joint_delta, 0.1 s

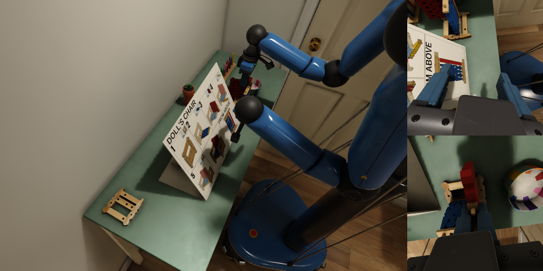R joints -13 9 98 0 -107 1, 476 -121 126, 0 1 -100, 22 -98 -1, 13. L joints 3 -21 126 39 -95 -90, 338 89 171, 16 -62 -76, -98 0 -21, 74. Torso joints 839. Base. Camera 151 667 784, 34 -52 -79, -79 -61 6

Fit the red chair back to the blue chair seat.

R500499492500509500488 B500500500
